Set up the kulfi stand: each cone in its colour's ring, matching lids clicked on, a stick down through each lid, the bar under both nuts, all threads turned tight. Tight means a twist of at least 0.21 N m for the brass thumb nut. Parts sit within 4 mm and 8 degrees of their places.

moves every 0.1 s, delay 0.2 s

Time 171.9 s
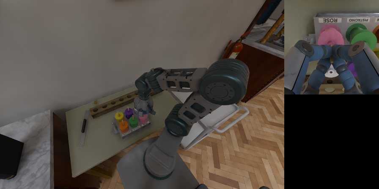C549 R502649343497600502404496528000t500491656i509500657m500509657r491500657e554548304

Rt500515492i474500482m500475483r526500482
R500501500t500505497i490500495m500491495r509500495
Rt500499500i501500500m500501500r499500500
R500502500t500497500i503500500m500503500r497500500
Rt500495500i505500500m500505500r495500500
Rt500490500i510500499m500510499r489500499
Ri509500500m500509500
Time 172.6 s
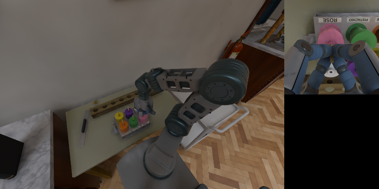C549 R502649343497600502404496528005t500488657i512500658m500512657r488500658e554548305

Rt500495501i506500500m500506500r494500500
hold
hold
hold
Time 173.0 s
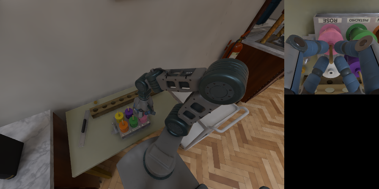C549 R502649343497600502404496528022t500479657i520500657m500520657r479500657e554548305

R500487500
R500475501e510499492
R502471504e509499492
R504474511e504500494
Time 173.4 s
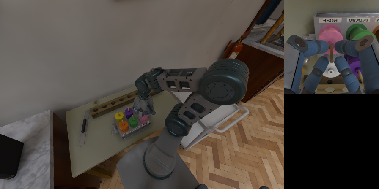C549 R502646343496600502404496528022t500480658i520500657m500521657r479500657e556548303

R509479525e495499499
R514484540
R518490551
R519494557500500499500
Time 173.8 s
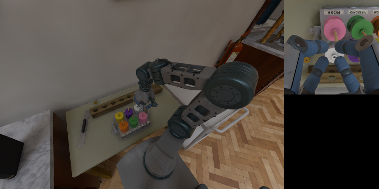C549 R504635351496600502404496528022t500480658i520500657m500521657r479500657e554547303

R520497558
R520499558
R520501558501500499500
R520502558
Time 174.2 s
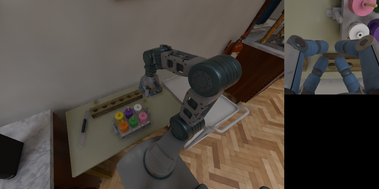C549 R513632375497600500404497528022t500480658i520500657m500521657r479500657e546548315

R520504559501501499500
R520505558
R519506558501500499500
R519506558501500498500
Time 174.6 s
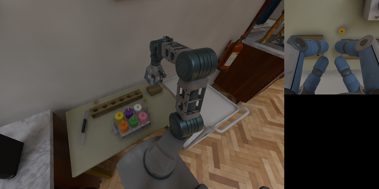C549 R522633400498600500404498529022t500480658i520500657m500521657r479500657e542553335

R519508556
R517510552501500499500
R513511542
R508510530
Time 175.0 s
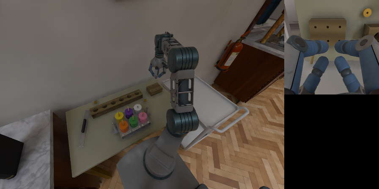C549 R531636424499600499404499528022t500480658i520500657m500521657r479500657e540564356

R503506516
hold
hold
hold
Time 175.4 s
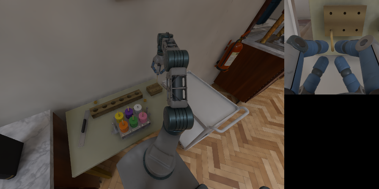C549 R534639435499600500404500528022t500480658i520500657m500521657r479500657e539570363

hold
hold
R498508501
R497516501
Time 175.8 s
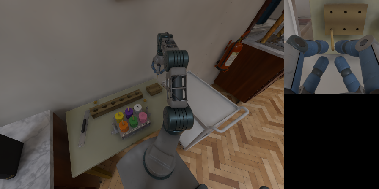C549 R534639435500600500404500528022t500480658i520500657m500521657r479500657e539569363

R497521501
R499520500
R500513500
hold
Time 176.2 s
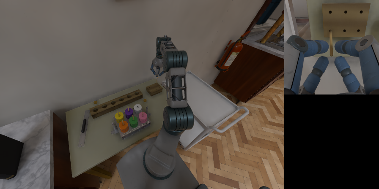C549 R533647435500600500404500528022t500480658i520500657m500521657r479500657e538571364

hold
hold
R500501500t500505500i495500500m500496500r505500500e503504501
R500502500
Rt500505500m500496500r505500500
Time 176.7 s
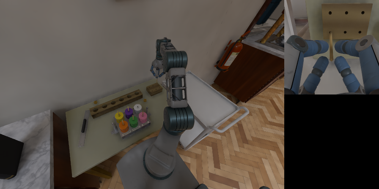C549 R533648435500600500404500528022t500480658i520500657m500521657r479500657e539572364

Rt500505500i495500500m500495500r505500500
Rt500505500i495500500r505500500
Rt500505500i495500500m500495500r505500500
Rt500506500i495500500m500495500r505500500
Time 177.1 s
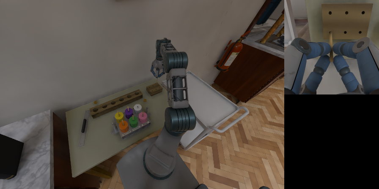C549 R533649435500600500404500528010t500486658i515500657m500515657r485500658e539572364

Rt500506500i495500500m500495500r506500500
R500498500t500502500i494500500m500499500r506500500
R500486500t500506496i492500495m500492495r508500495
R500473500t500514490i479500486m500478486r521500486
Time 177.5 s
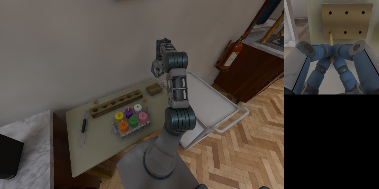C549 R533649435500600500404500528003t500491659i511500658m500513659r489500659e539572364

R499465499t500522484i469500475m500467476r532500475
R497464495t500523485i467500474m500466475r534500474
R491467484t500521486m500466474
R484472470m500466475
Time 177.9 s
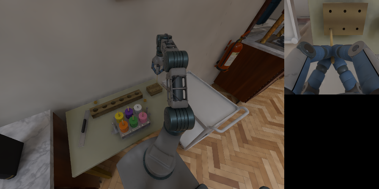C549 R533637435500600501404499528000t500493656i509500657m500512657r491500657e538569362

R477477456
R472480447
R470483443499500501500
R470486442
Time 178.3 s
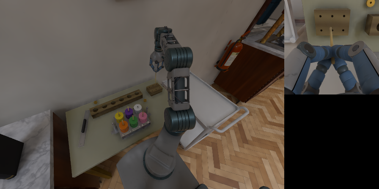C549 R525626420500600501404499528000t500493656i509500657m500512657r491500657e537557346

R469489443499500501500
R469491442
R469492442499500501500
R469493442
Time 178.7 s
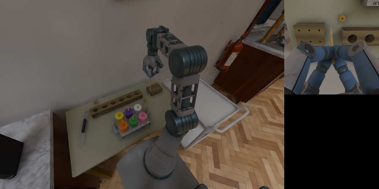C549 R512620396499600502404499528000t500493656i509500657m500512657r491500657e539549325

R469495443499500501500
R470497446t500520487i468501475m500466474r533501474
R476500456i468501475r533501474
R483503469i468501475r533501474
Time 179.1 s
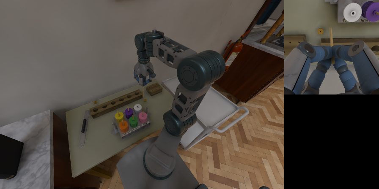C549 R499617371498600502404498529000t500493656i509500657m500512657r491500657e544547311

R491504484499500501500i468502475r533502474
Rt500519487i468502475r533502474
R499500499i468502475r533502474
Ri468502475r533502474
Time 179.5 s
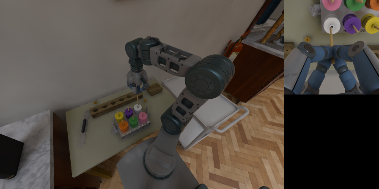C549 R493618360497600502404497529000t500493656i509500657m500512657r491500657e546548308

R500501500i468502475m500465473r533502474
R500503500501500501500i468502475r533502474
R500505500502500502500i468502475r533502474
R500506500t500519488i468502475r533502474
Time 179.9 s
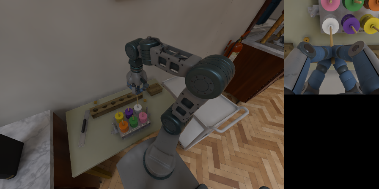C549 R493618360497600501404497528000t500493656i509500657m500512657r491500657e547548308

R500507500i468502475r533502474
R500507500i468502475r533502474
R500506500i468502475r533502474
Ri468503475r533503474
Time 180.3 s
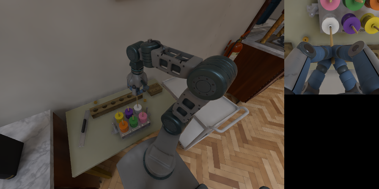C549 R493621360495600503404495528000t500493656i509500657m500512657r491500657e547548308

R500501500i468503475r533503474
Ri468503475r533503474
Ri468503475r533503474
Ri468503475r533503474
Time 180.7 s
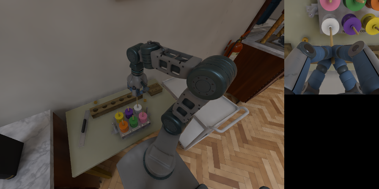C549 R493622360495600503404495528000t500493656i509500657m500512657r491500657e547548308

Ri468503475r533503474
R500501500i468503475r533503474
R500510500t500518488i468503475r533503474
R500521500i468503475r533503474
R500533500i468503475m500465472r533503474
R501542500t500518489i468503475r533503474
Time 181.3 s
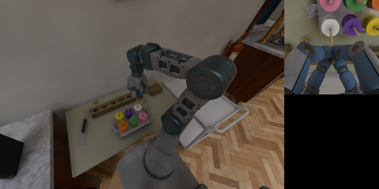C549 R493627360496600503404495528000t500493656i509500657m500512657r491500657e546548309

R501543499i468503475r533503474
R501538499i468503475r533503474
R501526499i468503475r533503474
R500515500i468503475r533503474
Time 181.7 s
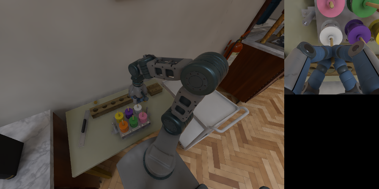C549 R493645359496600503404495528000t500493657i509500657m500511657r491500657e542547313

R500506500i468503475r533503474
Ri468503475m500464472r533503474
Ri468503475r533503474
R500500500i468504475r533503474
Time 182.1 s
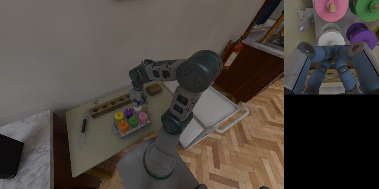C549 R493648359495600503404495528000t500493657i509500657m500511657r491500657e541547314

Rt500514492i475503482m500472480r526503481
R500501500t500505498i491501495m500490495r509501495
Rt500499500i501500500m500501500r499500500
R500502500t500497500i503500500m500503500r497500500
R500502500t500495500i505500500m500505500r495500500
Rt500483500i517500499m500517499r483500499
Rt500481499i523500499m500522499r477500499
Rt500481500i518500500m500515500r482500500
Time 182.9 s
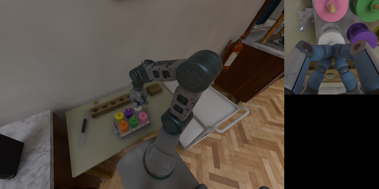C549 R493649359495600503404495528008t500489657i513500657m500516658r487500658e541547314

Rr491500500
Rt500495501i503500501
R500498500
R498486500m500499500
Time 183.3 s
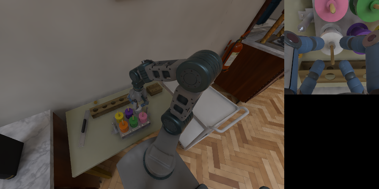C549 R493649359495600503404495528046t500468657i532500657m500533657r468500657e541547314

R494474499
R484466496500502500500
R472465493500503500500
R457475490499504499500
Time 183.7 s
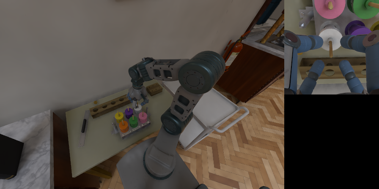C549 R491641359495600503404495529046t500467657i533500658m500532657r468500657e543547312

R445489487499505499500
R439503486499506499500
R438512486499506499500
R440518486499506500500
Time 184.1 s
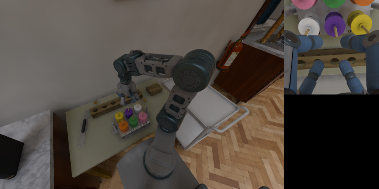C549 R472633354497600503406496535046t500467657i533500658m500532657r468500657e531547318

R441522486500506500500
R442525486500505500500
R443527487499505500500
R444530487499505500500
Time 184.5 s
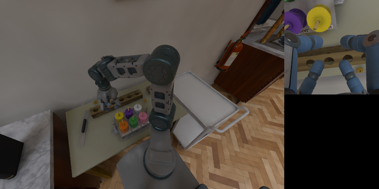C549 R446641348499600502410498544046t500467657i533500658m500532657r468500657e506549324

R445531487500505501500
R446533487500505501500e446522503
R447534488500505501500e447525501
R449535489499505501500e447527500
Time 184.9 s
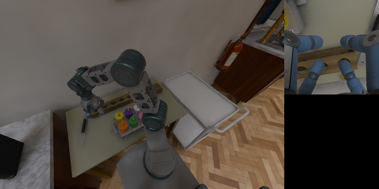C549 R422654342500600501414499550046t500467657i533500658m500532657r468500657e481557326

R453534489499505500500e452529499
R464530492
R475524495500502501500
R487513498
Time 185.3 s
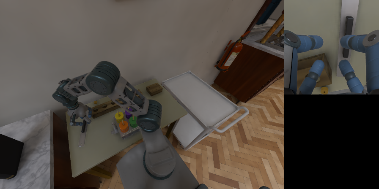C549 R401668337501600500418501557046t500467657i533500658m500532657r468500657e460568325

R496504500
hold
hold
R501506501
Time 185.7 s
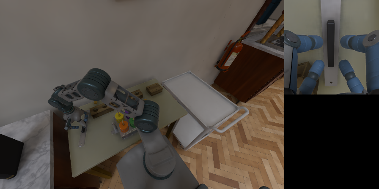C549 R396673336500600500418501558046t500467657i533500658m500532657r468500657e456571325

R501511501
R501514501
R500515500
R500513500
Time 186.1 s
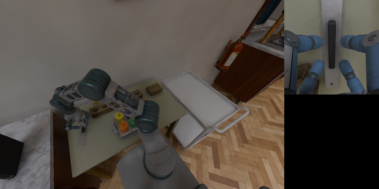C549 R396676336500600500418500558046t500467657i533500658m500532657r468500657e455573326

R500509500
hold
hold
R500500500
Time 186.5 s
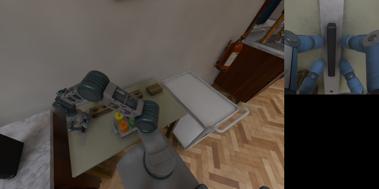C549 R396681336500600500418500558046t500467657i533500658m500532657r468500657e454575326

hold
Rt500505500i495500500m500495500r504500500
R500500500
R500501500t500505500i495500500m500495500r504500500
Rt500505500i495500500m500495500r504500500
